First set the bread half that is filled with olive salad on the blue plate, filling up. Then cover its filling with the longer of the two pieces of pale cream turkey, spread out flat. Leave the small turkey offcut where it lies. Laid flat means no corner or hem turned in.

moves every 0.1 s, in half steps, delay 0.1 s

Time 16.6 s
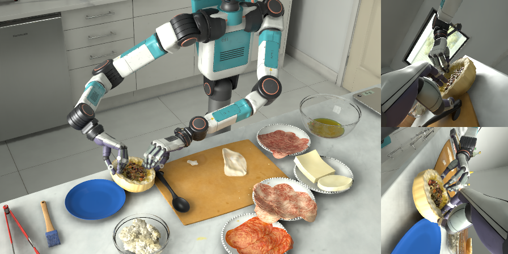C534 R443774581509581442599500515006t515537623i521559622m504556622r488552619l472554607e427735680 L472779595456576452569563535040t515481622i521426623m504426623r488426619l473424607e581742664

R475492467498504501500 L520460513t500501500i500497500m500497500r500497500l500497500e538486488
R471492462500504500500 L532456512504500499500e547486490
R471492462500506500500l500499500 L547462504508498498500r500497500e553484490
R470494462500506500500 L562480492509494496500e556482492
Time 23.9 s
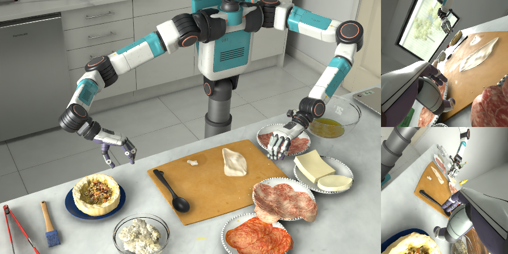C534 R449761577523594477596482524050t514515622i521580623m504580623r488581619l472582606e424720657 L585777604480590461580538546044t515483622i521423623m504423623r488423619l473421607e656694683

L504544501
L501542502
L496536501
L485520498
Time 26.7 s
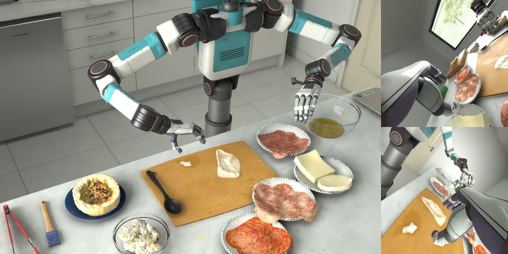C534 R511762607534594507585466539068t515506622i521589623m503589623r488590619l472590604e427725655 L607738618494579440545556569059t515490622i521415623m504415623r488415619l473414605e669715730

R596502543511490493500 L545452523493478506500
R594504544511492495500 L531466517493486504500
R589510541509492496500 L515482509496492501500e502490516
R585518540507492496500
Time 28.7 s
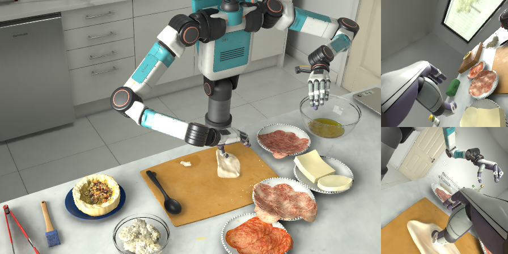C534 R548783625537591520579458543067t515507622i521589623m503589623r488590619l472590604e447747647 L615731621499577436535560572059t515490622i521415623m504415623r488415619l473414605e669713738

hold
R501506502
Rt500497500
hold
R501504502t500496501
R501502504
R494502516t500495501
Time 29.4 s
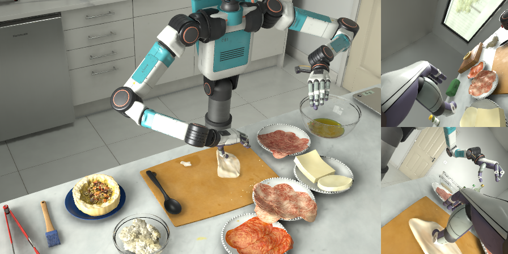C534 R548783625537591520580458544066t515508622i521589623m503589623r488590619l472590604e447746647 L615731622499577436535560572059t515490622i521415623m504415623r488415619l473414605e669713738

R485502529
R479504539t502495500
R476504541
R476504541t504495500
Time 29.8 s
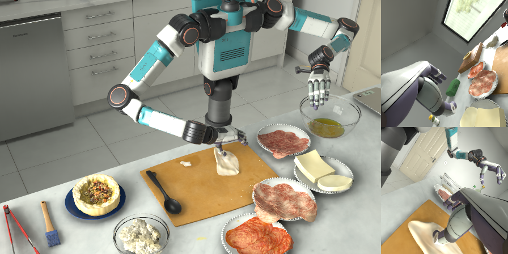C534 R545783631537591519580458544067t512507622i521589623m503589623r488590619l472590604e442743651 L615731621499577436535560572059t515490622i521415623m504415623r488415619l473414605e669713738

R478504541t504494500
R478504543t505494500e470476520
R478504541
R480510534
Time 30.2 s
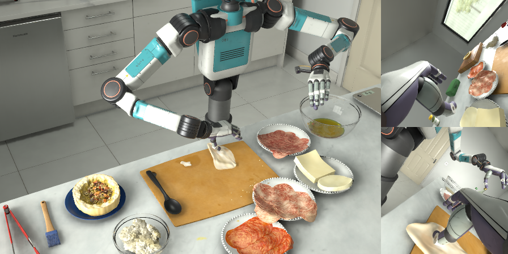C534 R540782639537591519580458544068t513506622i521589623m503589623r488590619l472590604e435738656 L615731621499577436535560572059t515490622i521415623m504415623r488415619l473414605e669713738

R483514529t505495501
R482514534t506494501
R480514540t508492501
R480510540
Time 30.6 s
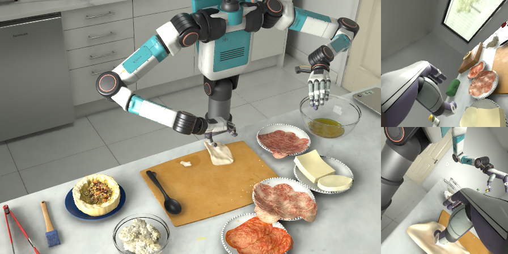C534 R537784646537591519580459544068t515506622i521589623m503589623r488590619l472590604e431735660 L615731621499577436535560572059t515490622i521415623m504415623r488415619l473414605e669713738

R478506541t505494500
R479506539
R480502534
R485490522503500497500t503493500
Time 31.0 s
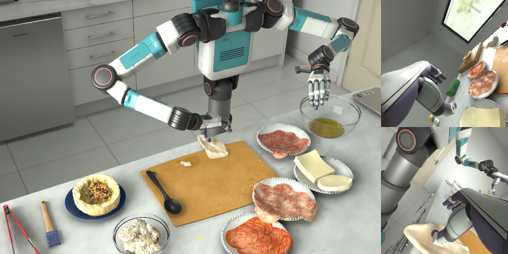C534 R532784654537591519580458544068t517506622i521589623m503589623r488590619l472590604e426729664 L615731621499577436535560572059t515490622i521415623m504415623r488415619l473414605e669713738

R486478508505500495500
R469480500509500487500t498500500
R452490498511500480500t496504500
R442496499514500476500t496505500e488500557
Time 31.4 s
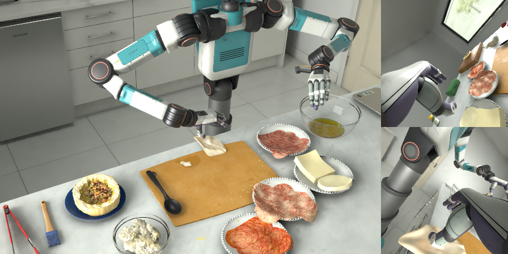C534 R527780656543587524577451542073t518501622i521589623m503589623r488590619l472590604e423726671 L615731621499577436535560572059t515490622i521415623m504415623r488415619l473414605e669713738

R442496499514500474500e495506551
R451498496511500479500t499502500
R464498497509500485500
R482498501506498492500
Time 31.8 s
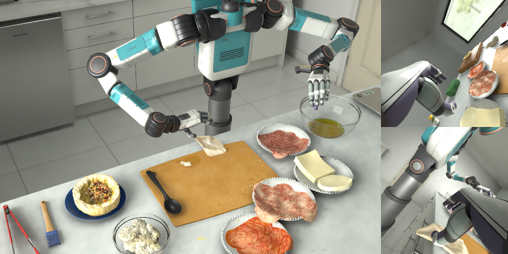C534 R516779655557576531567435536069t515505622i521589623m503589623r488590619l472590604e422728681 L615731621499577436535560572059t515490622i521415623m504415623r488415619l473414605e669713738

R494500502501498498500
R500500500
hold
R500502500
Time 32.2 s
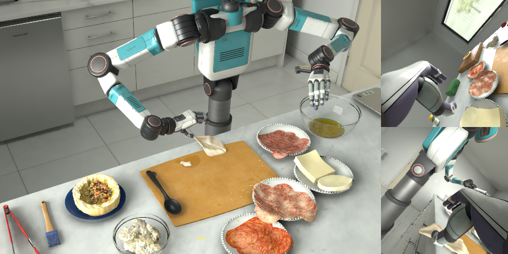C534 R515779655559574532565433536068t515506622i521589623m503589623r488590619l472590604e423728681 L615731621499577436535560572059t515490622i521415623m504415623r488415619l473414605e669713738

R500516500
R498530501
R498536499
R498536499
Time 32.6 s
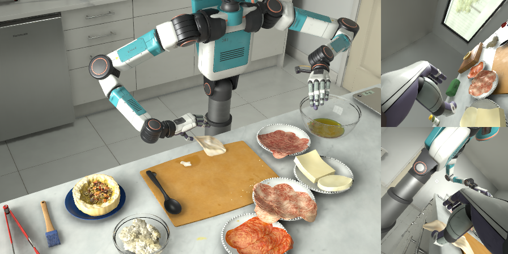C534 R514785655559574532565433536068t515506622i521589623m503589623r488590619l472590604e424731681 L615731621499577436535560572059t515490622i521415623m504415623r488415619l473414605e669713738

R502532501e509514496
R510524506
R515510509
R517500510
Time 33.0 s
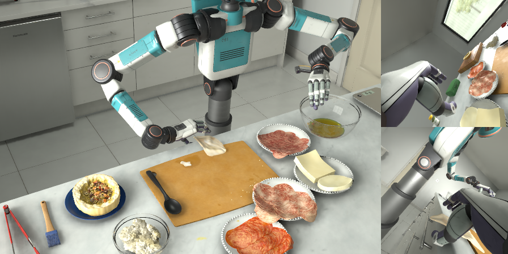C534 R516790656559574532565433536068t515506622i521589623m503589623r488590619l472590604e426734680 L615731621499577436535560572059t515490622i521415623m504415623r488415619l473414605e669713738

hold
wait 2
Rt500503500i500497500m501497500r500496500l500497501
Rt500505500i500495500m501495500r500494500l500496501
Ri500495500
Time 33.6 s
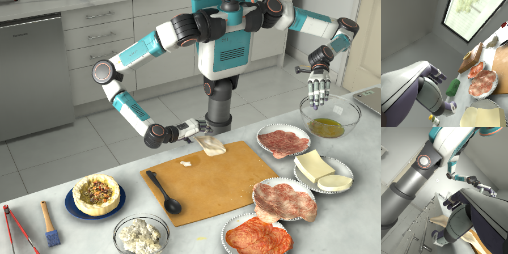C534 R517790657559574532565433536066t515507622i521587623m504587623r488588619l472589604e426735680 L615731621499577436535560572059t515490622i521415623m504415623r488415619l473414605e669713738

Ri500494500m500495500r500494500l500498501
Rt500502500i500494500m500495500r500495500l500501500
Rt500502500i500494500m500495500r500495500l501500500
Rt500503500i500494500m500494500r500495500l501497501
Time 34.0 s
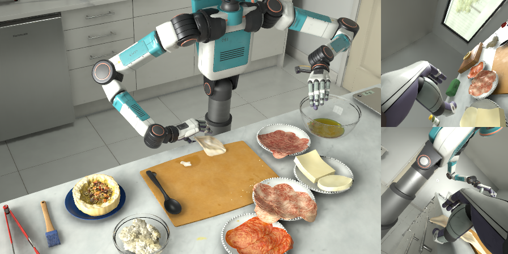C534 R517790657559574532565433536054t515511622i521580623m504581623r488581619l472586605e426735680 L615731621499577436535560572059t515490622i521415623m504415623r488415619l473414605e669713738

Rt500504500i500495500m500494500r500495500
Rt500504500i500495500m500494500r500495500
Rt500504500i500495500m500494500r500495500l500496501
Rt500503500i500495500m500494500r500495500l500496501
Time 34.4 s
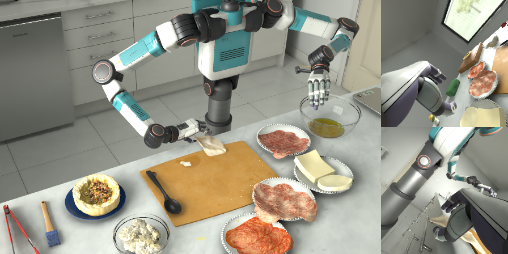C534 R517790657559574532565433536044t515515622i521574623m504574623r488575619l473583606e426735680 L615731621499577436535560572059t515490622i521415623m504415623r488415619l473414605e669713738

Rt499503500i500496500m500494500r500496500l500495501
Rt499504500i500496500m500494500r500496500l500495501
Rt500505500i500496500m500494500r500496500l500495501
Rt500505500i500496500m500494500r500496500l500495501
